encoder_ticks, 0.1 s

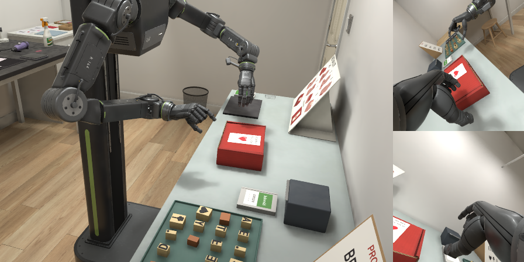R joints -15 47 -52 127 -79 -66 111, 368 -170 960, 79 5 -62, 61 -18 77, 40, tips 12 3 104, 13 75 105, 5 36 63, -9 34 55, -18 33 50. L joints 50 54 -72 108 -94 51 142, 437 135 945, 0 0 -100, -17 99 0, 60, tips 13 -3 105, 18 -75 105, 3 -75 106, -10 -76 102, -23 -77 91. Torso joints 834. Base. Camera 584 -1164 1430, -22 87 -44, 96 26 5
1881,2587,1456,3494,1151,1297,3307,40,12,3,104,13,75,105,5,36,63,-9,34,55,-18,33,50,2623,2663,1226,3272,978,2626,3668,60,13,-3,105,18,-75,105,3,-75,106,-10,-76,102,-23,-77,91,834,0,0,2048

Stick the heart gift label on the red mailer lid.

1881,2586,1456,3494,1152,1297,3307,40,12,3,104,13,76,105,5,36,63,-9,34,55,-18,33,49,2614,2729,1251,3265,1055,2641,3578,60,13,-3,105,18,-75,105,3,-75,106,-10,-76,102,-23,-77,91,834,0,0,2048
